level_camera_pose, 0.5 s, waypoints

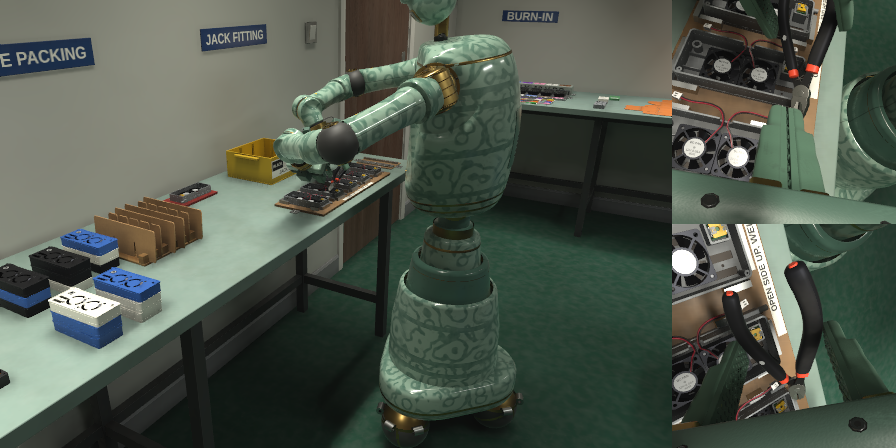R 8 515 1674, 46 86 -22, 73 -51 -45, 56. L -42 515 1586, 36 65 67, 88 -1 -47, 0. Base. Camera 607, 0 38 92, 100 0 0
R502629668546586478573449455056 L490629647536565567588499453000 B500500500

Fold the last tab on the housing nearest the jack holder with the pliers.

R515626698531594483587465466047 L505624674530564571592499462005
